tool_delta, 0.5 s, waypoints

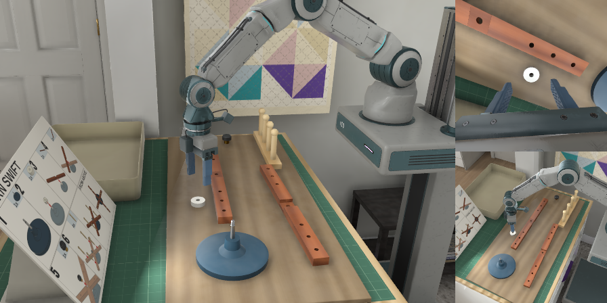R -68 521 1029, 1 100 -1, 59 -1 -81, 66. Base. Camera 1418, 1 40 92, 100 -1 0

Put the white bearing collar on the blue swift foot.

R497500570501499501500 B500500500
